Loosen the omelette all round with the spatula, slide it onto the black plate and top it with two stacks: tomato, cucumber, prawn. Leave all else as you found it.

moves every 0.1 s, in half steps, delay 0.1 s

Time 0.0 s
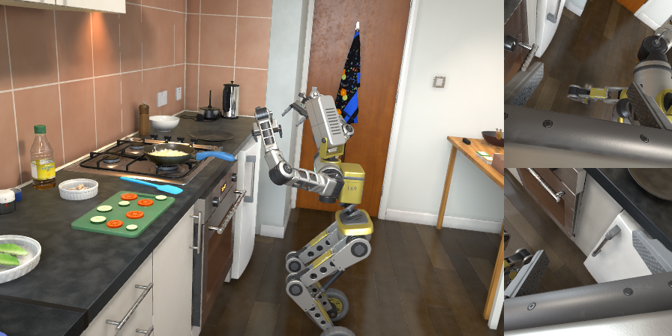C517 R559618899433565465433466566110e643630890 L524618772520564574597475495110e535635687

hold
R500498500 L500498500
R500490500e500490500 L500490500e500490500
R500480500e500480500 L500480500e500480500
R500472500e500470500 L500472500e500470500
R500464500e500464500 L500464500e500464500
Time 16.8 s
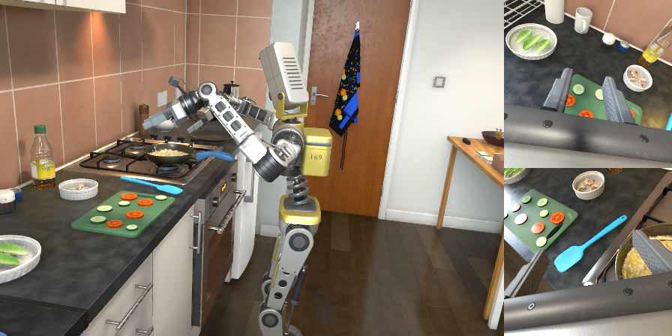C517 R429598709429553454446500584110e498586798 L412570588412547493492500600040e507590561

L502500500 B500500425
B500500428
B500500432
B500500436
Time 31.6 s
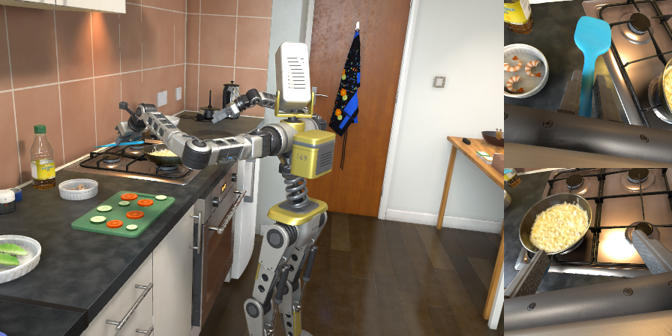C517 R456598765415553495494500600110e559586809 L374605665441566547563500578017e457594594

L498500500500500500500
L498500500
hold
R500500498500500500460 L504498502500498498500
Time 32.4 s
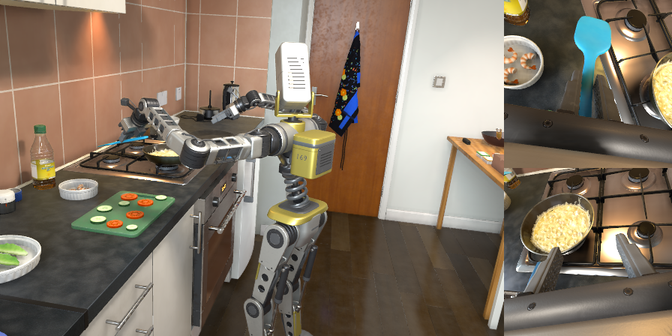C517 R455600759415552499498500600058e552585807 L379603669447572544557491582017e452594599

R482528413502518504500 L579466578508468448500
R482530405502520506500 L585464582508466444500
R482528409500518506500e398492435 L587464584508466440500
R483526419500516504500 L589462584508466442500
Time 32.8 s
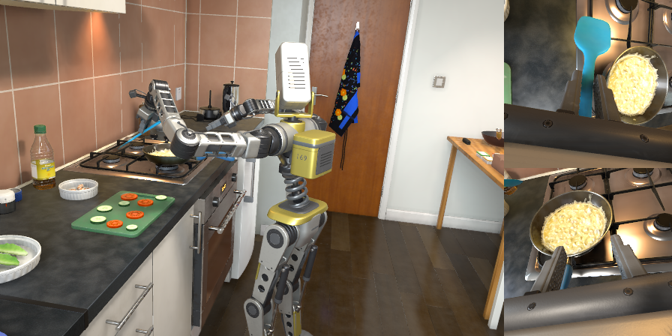C517 R451606740413549510511500599058e530585796 L396596687469587539528469591017e441587615

R488520437500512504500 L591458584508466442500
R493514453500508502500 L589458584508466442500
R498508476 L585460582508468444500
R498502494500502500500 L577464575507470450500e494476552
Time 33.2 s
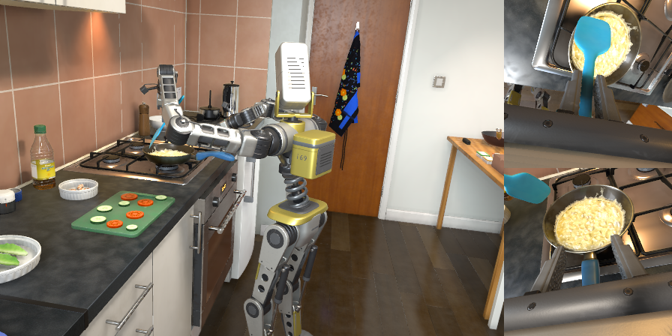C517 R449610727413547517520500598058e519585786 L416587705498592540489460591017e436580632

R500500500 L560470560507476460500
L543478543506482472500
L523488522503490484500
hold
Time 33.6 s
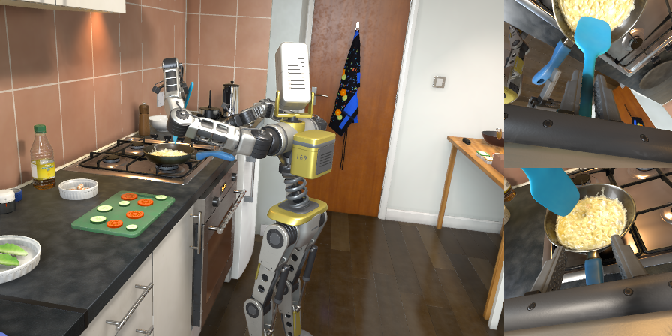C517 R449610727414547518520500598058e519585786 L427581717515588545464462585017e436577638

L500500500
hold
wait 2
R498514500498500494500 L496502502498488498500
R496530498497502488500 L492504503494474496500
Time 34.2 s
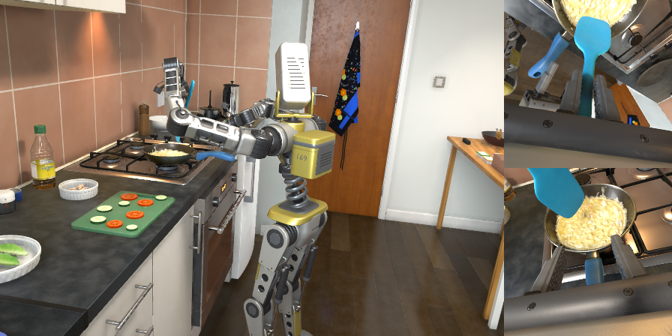C517 R449610727414547518520500598058e519585786 L428581717515588545462463585017e436577638

R494544496495502480500 L488508503491460491500
R492554495494504476500 L484510505487448489500
R492558495494504476500 L482510505485438489500
R494558498496502478500 L480510507483432487500
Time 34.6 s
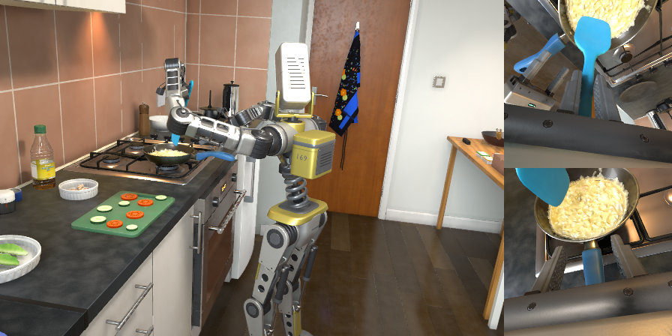C517 R447620726423561518522500597058e516589783 L425583718507591542434473570017e436575639

R496550498497502484500 L482512505483430485500
R498538498497502490500 L482512505483432487500
R500526500498500494500 L484512503483436489500e511466515
R500516502500500498460 L486510503487442489500e515456511
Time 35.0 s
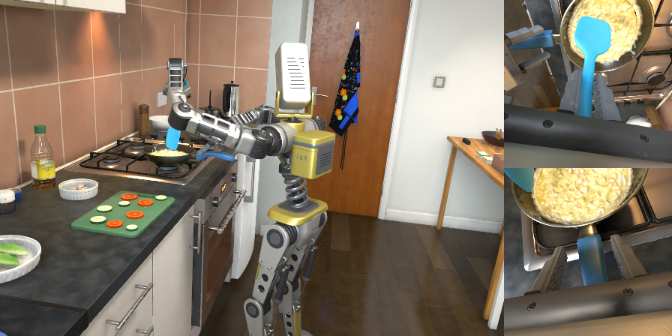C517 R447630726430569517524500597058e515593782 L420586719498595530405488530017e438570643

R500508500500500500460 L490506503491454491500e511468513
R500502498500500500460 L492504501492468493500e509478511
R500500500500500500467 L496502500496482496500
R500500500 L498500500
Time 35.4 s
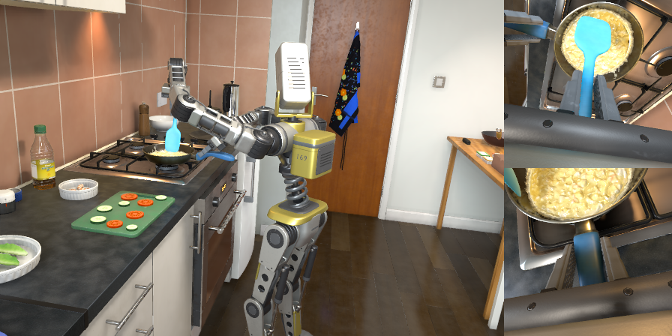C517 R447631726430570517524500597033e515594782 L418587720495597522400495500017e440565645

hold
hold
hold
hold
L500518500500502500500
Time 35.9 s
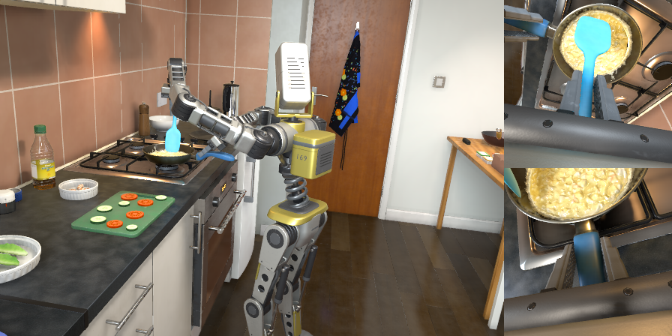C517 R447631726430570517524500597033e515594782 L418587720496597522400496499017e440565645

L498538500498504500500
L498546502498506500500
L498544502
L498536502500502502500
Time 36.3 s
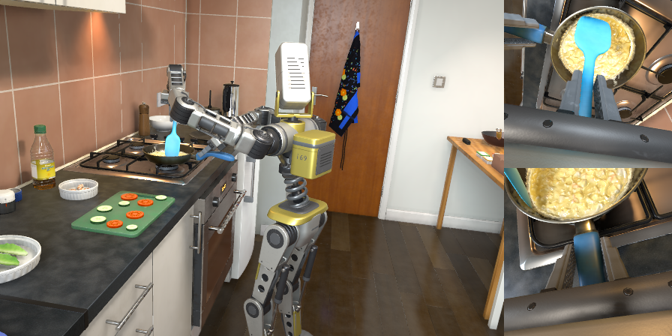C517 R447631726430570517524500597033e515594782 L418596720496598521400496502017e438569644

L498526504500502500500
L498516500500506500500
L496508496498510500500
L491508491498516502500
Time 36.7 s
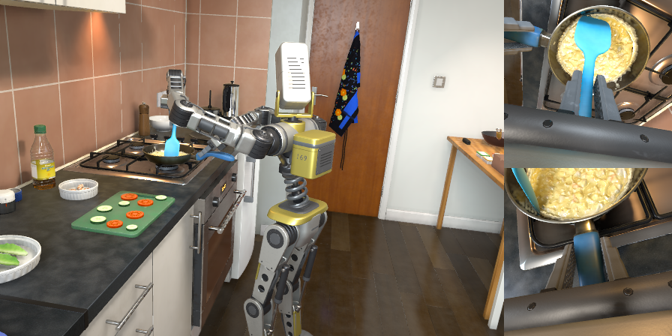C517 R447632726430570517524500597033e515594782 L418599720497597523400495507017e438571643

L485508489496522506500
L481506487495528508500
L481504489496534506500
L479504491493536508500
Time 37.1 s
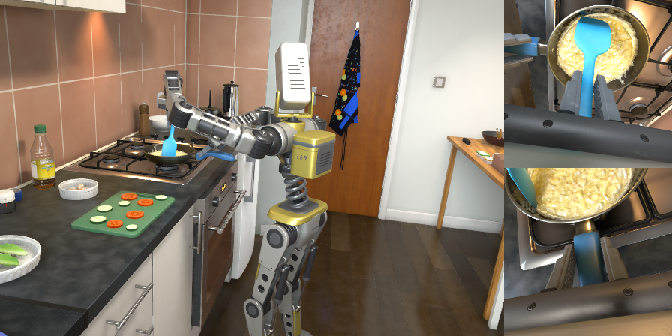C517 R447631726430570517524500597033e515594782 L415599719499597524404493526017e437572642

L476504492493536510500
L478504495493536510500
L478504497495536510500
L478504499495536510500
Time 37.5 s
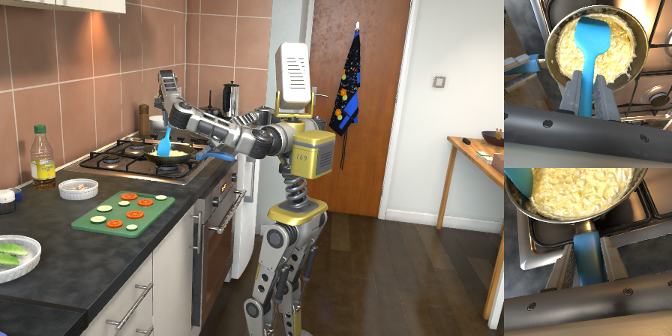C517 R447631726430570517524500597033e515594782 L411599718501597523415489551017e437573644

L478504501495536510500
L478504504495536510500
L480504507495536510500
L481504509497538510500
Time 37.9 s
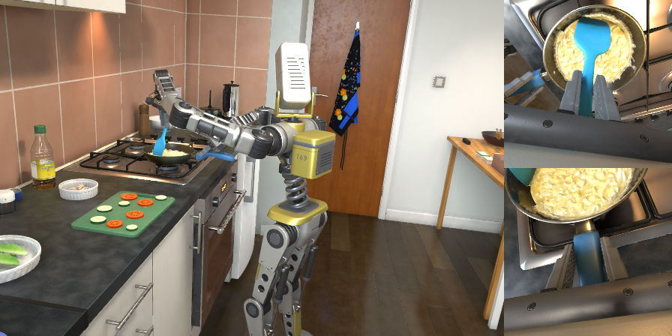C517 R447631726430570517524500597033e515594782 L407600719503598520432487572017e437573649

L481504509497538510500
L483504511497538510500
L485504511497538510500
L485504513499538510500
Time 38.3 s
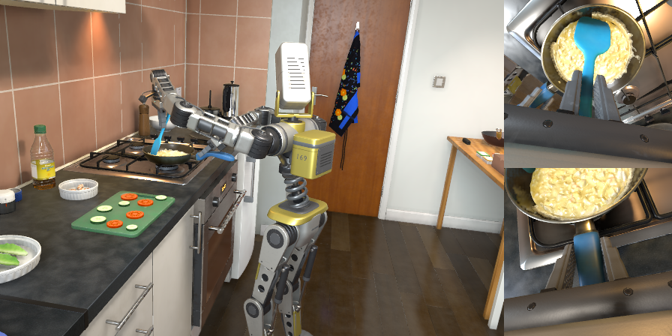C517 R447631726430570517524500597033e515594782 L404601722504598518456486589017e437573654

L485504515499538510500
R500500500 L487504515499538508500
L491502515499538508500
L491502517499538508500
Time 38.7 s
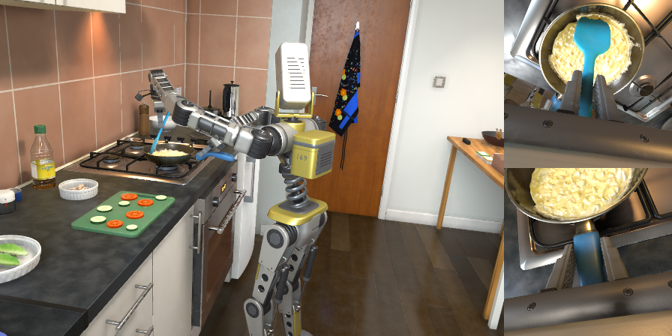C517 R447631726430570517524500597033e515594782 L402601724504599516483485597017e438573660

L493502518499538508500
L497504518497538508500
L499502518497538508500
L499502518500540506500
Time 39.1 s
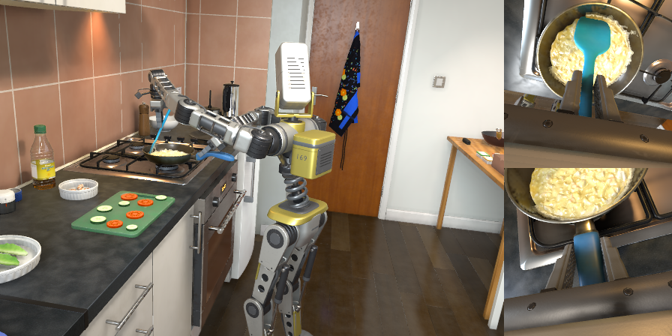C517 R447631726430570517524500597033e515594782 L401602728503599513513487598017e439573667

L499502518500540506500
L501502516500538506500
L503502518500538506500
L505502518500538506500
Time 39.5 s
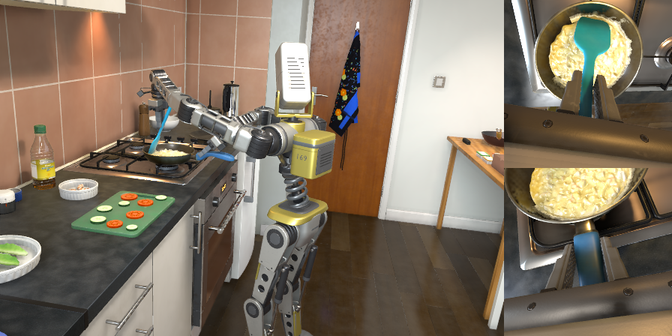C517 R447631726430570517524500597033e515594782 L401603732503599511541488590017e441573672

L507502517498538506500
L507502515498538504500
L507502515498538504500
L509502515498538506500
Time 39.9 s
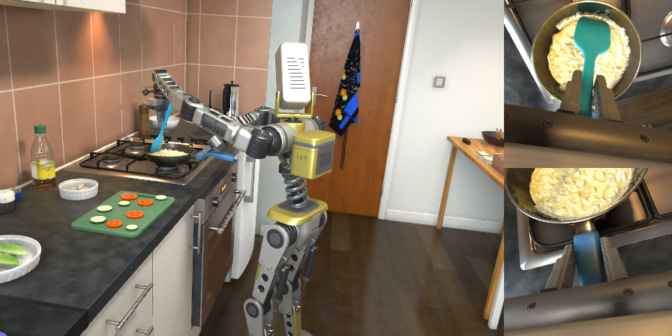C517 R447631726430570517524500597033e515594782 L402603735502600509566492575017e443572676

L511502513498538506500
L513500513500538504500
L513500513500538504500
L513502511500538506500
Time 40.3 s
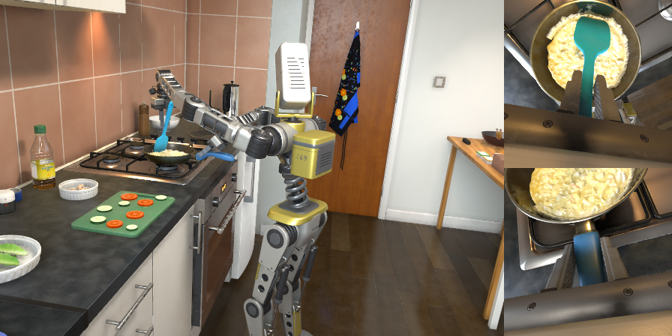C517 R447631726430570517524500597033e515594782 L405603738500600508585496553017e443572678

L513502509498536504500
L510500505500522502500
L504500502500508500500
hold
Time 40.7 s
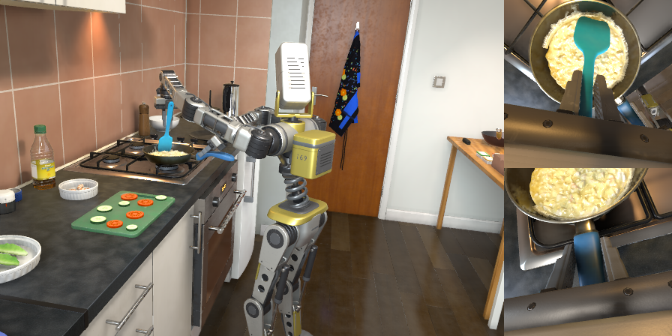C517 R447631726430570517524500597033e515594782 L407603739499600507593498537017e443572678

hold
L508500503500516502500
L514500505500532504500
L516500505500538506500
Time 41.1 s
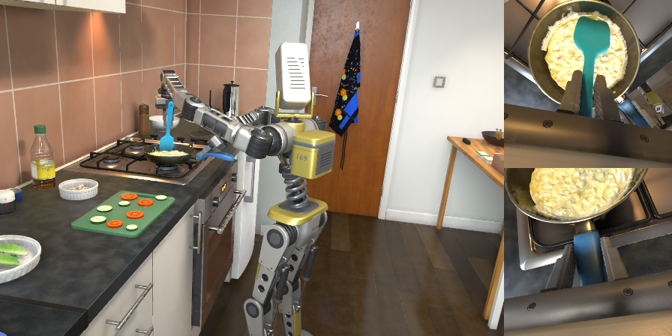C517 R447631726430570517524500597033e515594782 L408603740498600507597500526017e443572677

L518498503498538506500
L520498501498538504500
L518500499500538502500
L518500497500538502500
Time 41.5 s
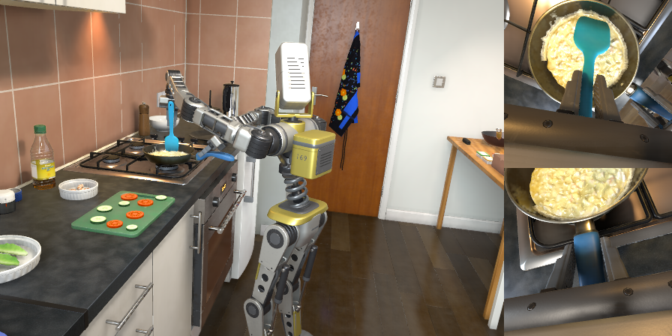C517 R447631726430570517524500597033e515594782 L412603740496600506600505498017e442572675

L518500497498538504500
L518498497498540504500
L518498493498540502500
L519498491498540502500
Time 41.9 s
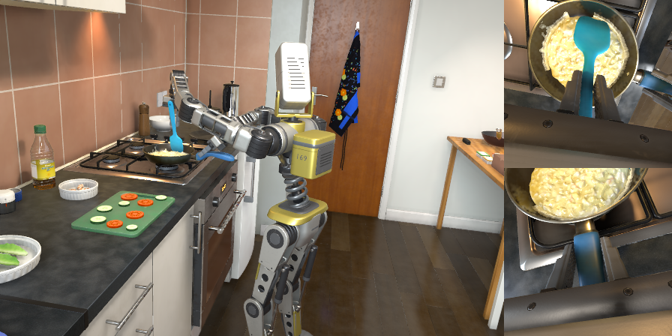C517 R447631726430570518524500597033e515594782 L415603739493600506595509469017e441572671

L517498491500538504500e494494478
L517498489498538504500
L517500489498540502500
L513500489498540502500
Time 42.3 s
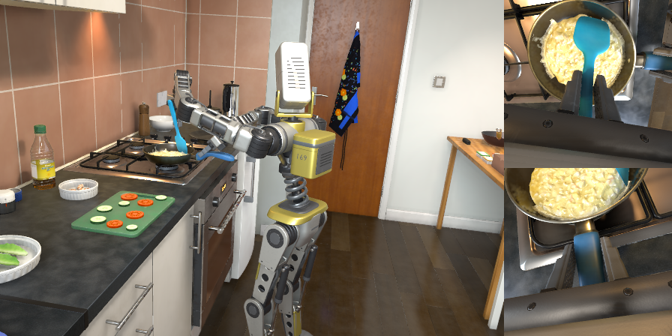C517 R447631726430570517524500597033e515594782 L419602737490599508581513443017e439572667

L513500487498538504500
L513500483496540502500
L513498483496540502500
L511500483496540502500
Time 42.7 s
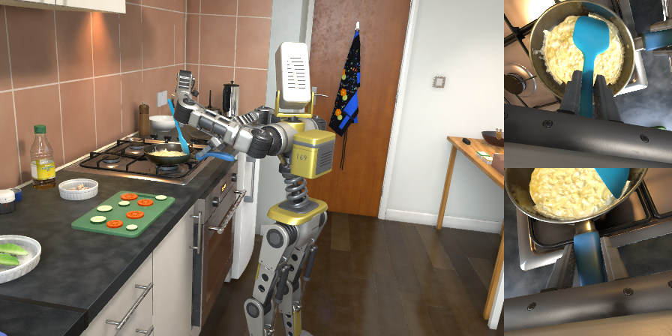C517 R447631726430570517524500597033e515594782 L421601734488599510561516422017e438572662

L509500483496540502500
L507500478496540502500
L505500478494540502500
L503500480494538504500
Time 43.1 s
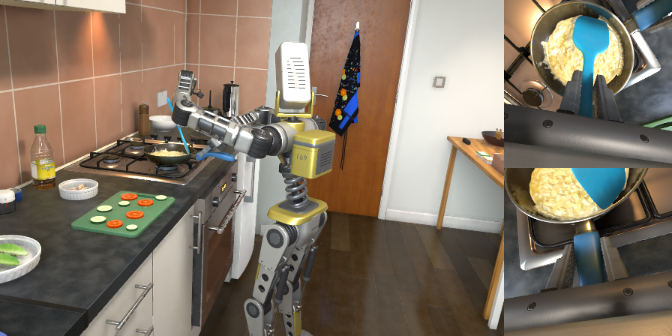C517 R447631726431570517524500597033e515594782 L422601731487598513535517408017e437573656

L501500480496538504500
L501500478494540504500
L499500478494540504500
L497502480494538504500
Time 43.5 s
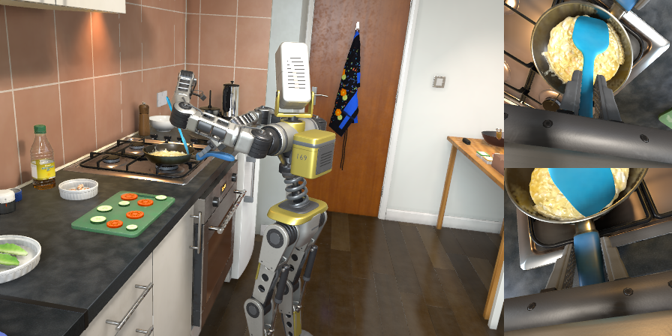C517 R447631726431570517524500597033e515594782 L422600727486598516506517402017e436574652

L495500480494538504500
L494500478494538504500
L492502477494538504500
L489502479492536505500
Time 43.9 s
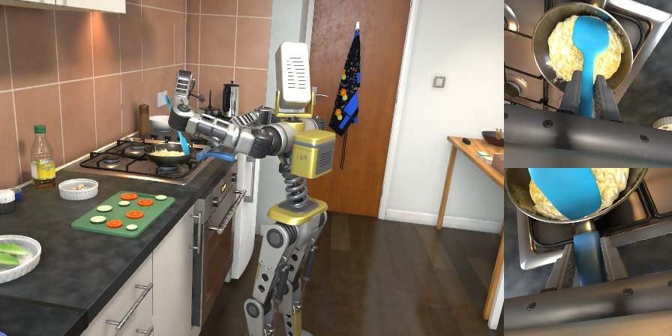C517 R447631726431570517524500597033e515594782 L421600723487597520478517404017e436576647

L489502481492536505500
L487502481494536506500
L485502481494536506500
L483502483494536506500
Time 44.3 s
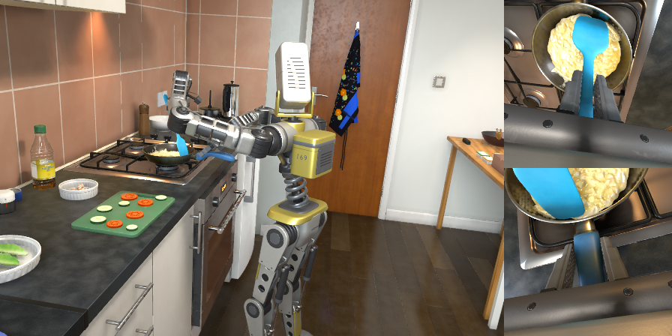C517 R447631726430570517523500597033e515594782 L419599720488597522452514413017e435577644

L481502485494534506500
L479502487493534508500
L479500489493534508500
L479502489495532508500
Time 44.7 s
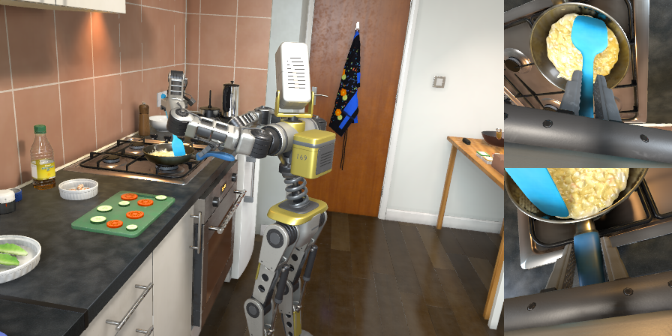C517 R447631726430570517523500597033e515594782 L415599718490597523430510429017e435578642

L479502491495532508500e502496496
L480502495496528506500
L482496495496520506500
L492478495496504504500
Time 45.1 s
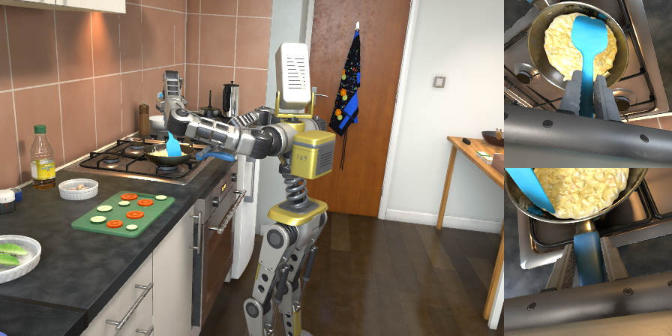C517 R447631726430570517523500597033e515594782 L412599717492597524417507445017e435578642

L500454494498490502500
L508442497500482500500
L510444497500482498500
L506466498500488498500
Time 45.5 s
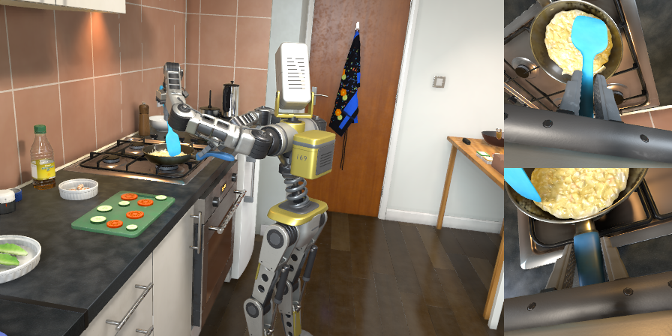C517 R447631726430570517523500597033e515594782 L413588716490597522423506436017e437573645

hold
hold
hold
L500500502502488496500
L502498504505474490500
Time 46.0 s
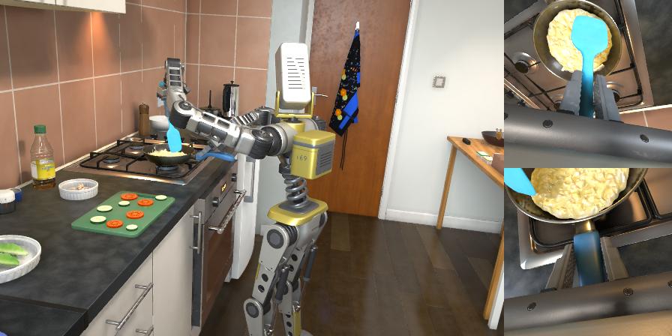C517 R447631726430570517523500597033e515594782 L413587716490597522425507434017e437572645

L503498508505458486500e504488498
L503500508507446482500e506480494
L503500510507436480500
L503500510509430479500
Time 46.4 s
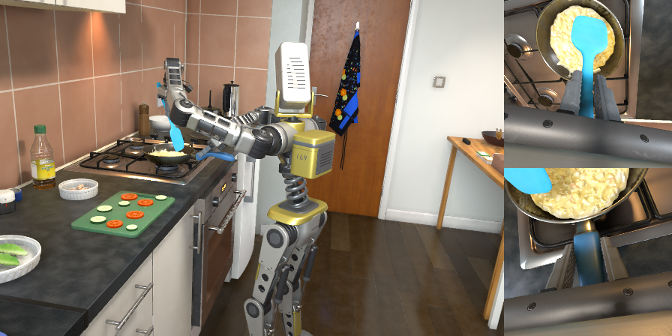C517 R447631726430570517523500597033e515594782 L414587717493597524453518413017e438569645

L505500512510428477500
L503500510510428477500
L503498512508428476500
L503500512508428476500
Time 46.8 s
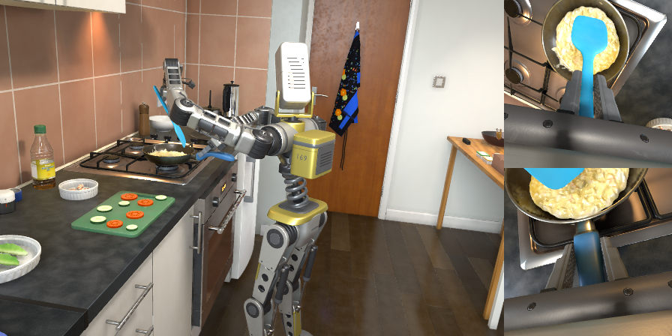C517 R447631726430570517523500597033e515594782 L414587720496596528508528404017e438569645

L503500512509428479500
L503500510509426479500
L503498510508426476500
L503498512508428476500e504492496
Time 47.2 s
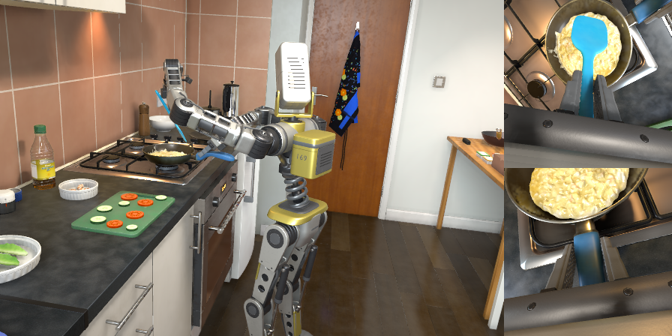C517 R447631726430570517523500597033e515594782 L415587722495595532561528426017e438569645

L501500514508428476500e504490498
L501500518505428478500
L498506528497430482500
L493512540489432485500
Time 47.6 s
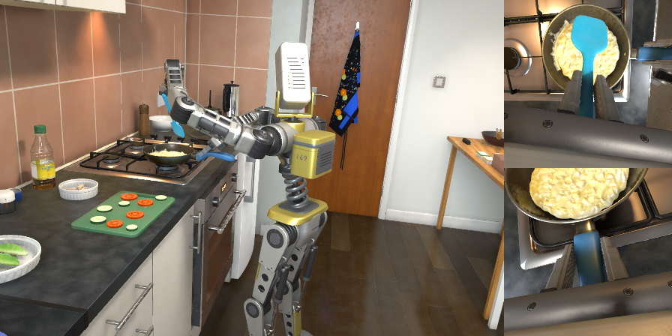C517 R447631726430570517523500597033e515594782 L415587726494594533594517470017e439567648

L490514551481436491500
L490516555474444492500
L491514549476458494500
L493512538482472497500
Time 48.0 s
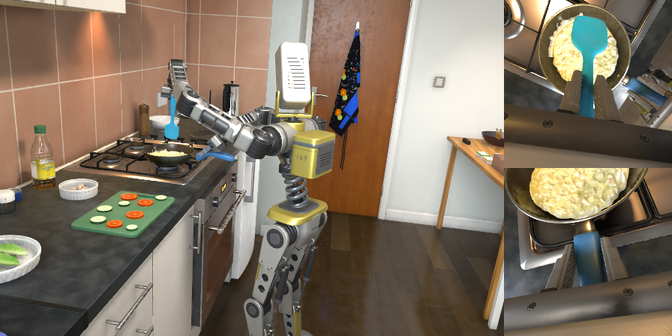C517 R447631726430570517523500597033e515594782 L413590736491599514599508512017e444563669

L497506518490484499500
hold
L498500500
hold
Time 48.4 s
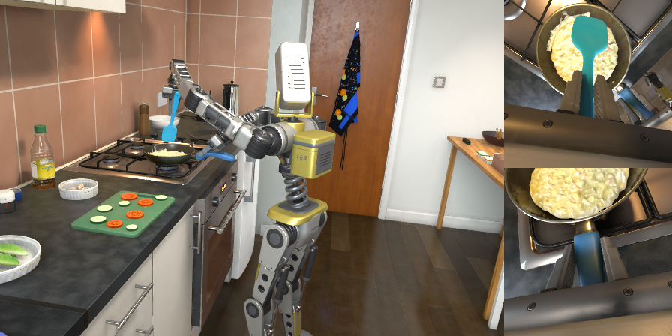C517 R447631726430570517523500597033e515594782 L412592740490599507597508522017e447563676

hold
L500518500
L500536500
L500544502500500498500
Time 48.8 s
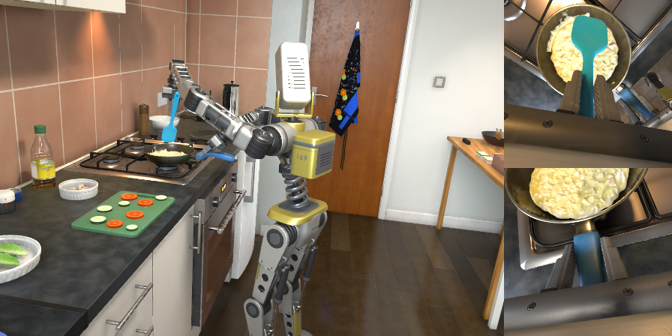C517 R447631726430570517523500597033e515594782 L412594740490599507597508521017e445565674

L500542502
L500536498
L500526496
L498514498500494500500
